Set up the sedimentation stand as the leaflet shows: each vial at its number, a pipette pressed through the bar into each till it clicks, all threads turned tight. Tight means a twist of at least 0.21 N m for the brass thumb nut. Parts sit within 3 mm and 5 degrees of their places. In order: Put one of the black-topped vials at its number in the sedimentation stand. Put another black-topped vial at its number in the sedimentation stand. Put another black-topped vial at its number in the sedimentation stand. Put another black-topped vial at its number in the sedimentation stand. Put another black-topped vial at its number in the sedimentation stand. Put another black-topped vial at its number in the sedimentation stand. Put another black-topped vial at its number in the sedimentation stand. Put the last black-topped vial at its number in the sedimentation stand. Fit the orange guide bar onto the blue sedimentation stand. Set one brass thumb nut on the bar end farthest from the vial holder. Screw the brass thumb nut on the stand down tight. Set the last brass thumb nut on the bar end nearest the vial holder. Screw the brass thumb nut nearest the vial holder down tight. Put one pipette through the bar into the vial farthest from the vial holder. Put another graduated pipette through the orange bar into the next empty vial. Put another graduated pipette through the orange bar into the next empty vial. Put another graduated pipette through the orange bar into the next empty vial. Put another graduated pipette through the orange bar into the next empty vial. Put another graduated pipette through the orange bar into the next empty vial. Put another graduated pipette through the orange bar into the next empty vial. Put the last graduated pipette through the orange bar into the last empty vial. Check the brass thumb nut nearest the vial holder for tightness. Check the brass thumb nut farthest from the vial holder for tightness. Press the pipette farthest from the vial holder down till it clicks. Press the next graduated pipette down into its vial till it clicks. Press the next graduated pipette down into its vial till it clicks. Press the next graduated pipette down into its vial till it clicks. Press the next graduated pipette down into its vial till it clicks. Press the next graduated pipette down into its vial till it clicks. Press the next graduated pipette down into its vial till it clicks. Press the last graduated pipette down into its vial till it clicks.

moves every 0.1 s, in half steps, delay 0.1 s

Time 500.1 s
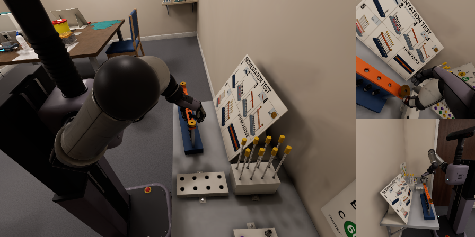C542 R503605366500600500600500490031t513517605i520561605m506561605r492533555e476532296

R545420451499450498500i500499500m500498499e466534387
R548430448499448498500t501513497i500494499m499493498r500501499
R548444445499448498500t500505499i500498500m500497499r500501500
R551452443500448500500t501516495i499492498m499492497r500500499
R554462443500448500500t499495501i500501500m500503501r500500501
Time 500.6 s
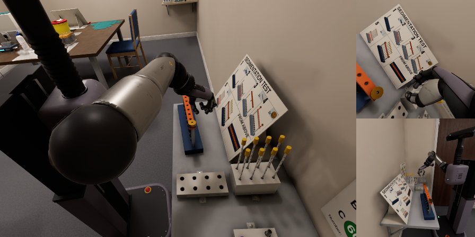C542 R511591357500600500598500522015t513527603i520556605m505554604r492534555e470540276

R555468442500446500500i500502501
R558476442499446498500
R560482441500446497500t500495501
R563492438500448497500
R566502435499448498500
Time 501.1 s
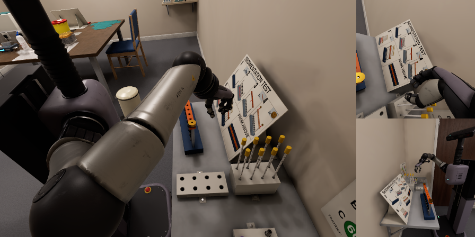C542 R522586345500600500584500554022t512522604i519557606m505556605r492534555e467550266

R569520433499448498500
R569538436499448498500
R559558446500454500500
R545568461500462500500
R526568478e512538492
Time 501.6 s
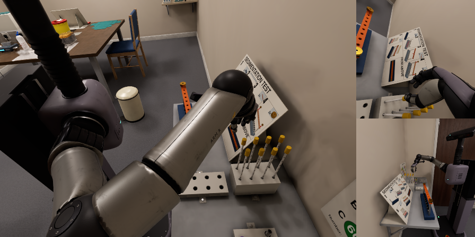C542 R535592333499600500563500578022t512522604i519557606m505557605r492534555e469558263

R512558490
R503538497
R500520500499498498500
hold
hold
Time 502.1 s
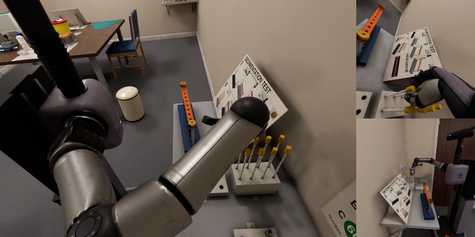C542 R537601331500600500556500583022t512522604i519557606m505557605r492534555e470562262

hold
hold
Rt500504500i500494499m500496500
hold
Rt500504500i500495500m500495500
Rt500504500i500496500m500495500
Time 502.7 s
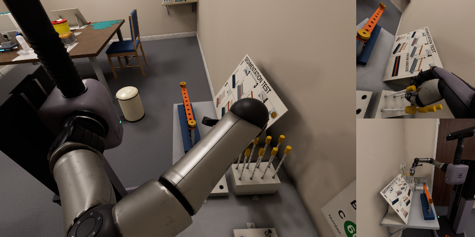C542 R537601331500600500556500583014t512525604i520552605m505553605r492534555e470562262

Ri500496500m500495500
Rt500503500i500495500m500495500
Rt500504500i500496500m500495500
Rt500499500i500495500m500495500
Rt500502499i500499499m500499499
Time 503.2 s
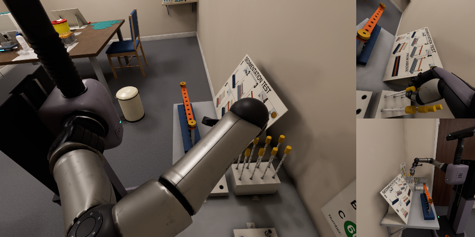C542 R537601331500600500556500583007t513528605i520547606m505547606r492534555e470562262

Rt501507498i499498499m500498498r500500499
Rt501513496i499496498m500496497r500500497
Rt501514496i499495498m500495497
R497486503t501512496i499494498m500494497
R497466503r500500498
R498440504r500500498
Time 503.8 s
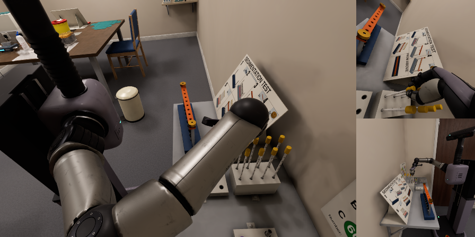C542 R537600331500600500556500583005t513530604i520546605m506547605r492534553e470562262

R500420503r500500498
R500408503
R498400501r500500498
R497398505
R493394514
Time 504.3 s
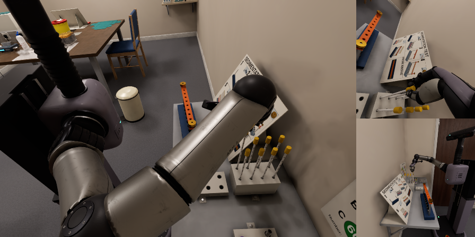C542 R537587331500600500556500583005t513530604i520546605m506547605r492534550e470557264

R486396539500498500500r500501498e510460533
R472400572e517454544
R457414603500496500500
R447430625500494500500
R439446637500494500500m499493497r499501499
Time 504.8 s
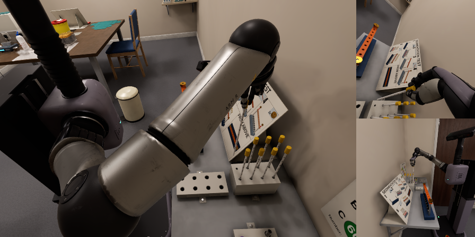C542 R533567341500600500555500583004t513530604i520546605m506547605r492535548e473547273

R434458644500492500500
R434464647e516450576
R432470648500494500500
R434472650500494500500
R434472650502494499500
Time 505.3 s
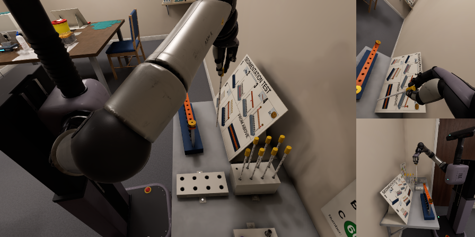C542 R521559368500600499552501586004t513530604i520546605m505547605r491536547e476537288

R435472648502494499500
R435470648e502462612
R435472648
R436474650
R436478650
